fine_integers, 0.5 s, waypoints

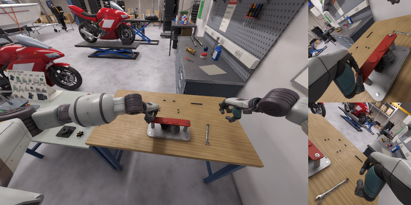R 593 -364 179, 0 -1 -100, 96 26 0, 8, tips 24 38 133, 26 78 135, 9 54 93. L 570 75 111, -1 0 -100, -91 42 1, 6, tips 24 -39 134, 26 -77 136, 9 -55 92. Base. Camera 157 10 670, 71 9 -70, 12 -99 0
59341,-36422,17940,19029,24931,-145,831,2368,3760,13323,2613,7829,13533,865,5432,9275,56953,7494,11125,16865,-26401,-39,618,2426,-3917,13359,2622,-7697,13580,882,-5452,9241,0,0,0

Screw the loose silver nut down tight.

59378,-36450,17939,19027,24930,-148,881,2376,3750,13325,2584,7857,13530,865,5444,9223,56674,7622,11140,26536,-16839,52,571,2433,-3924,13359,2614,-7692,13572,881,-5457,9257,-9,-5,2
